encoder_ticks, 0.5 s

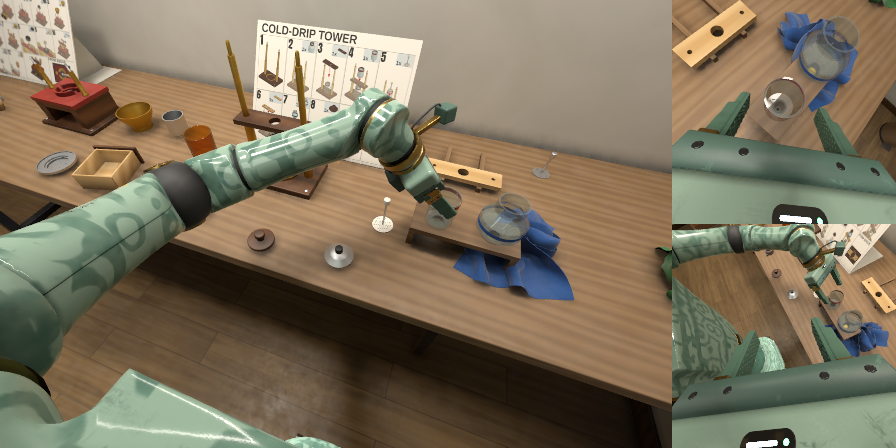R joints 88 67 -33 126 -86 99 -36, 360 -186 1230, 19 71 -68, 96 -26 -1, 69. L joints 69 20 -62 87 -138 75 -24, 588 -15 936, 32 -56 -76, -86 -50 0, 84. Torso joints 300. Base. Camera 153 26 1330, 59 22 -78, 35 -94 0
3053,2806,1670,3482,1069,3173,1644,69,2834,2277,1341,3043,481,2896,1775,84,300,0,0,2048

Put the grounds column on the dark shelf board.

3053,2806,1670,3482,1069,3172,1644,69,2827,2247,1334,2999,475,2872,1769,84,300,0,0,2048
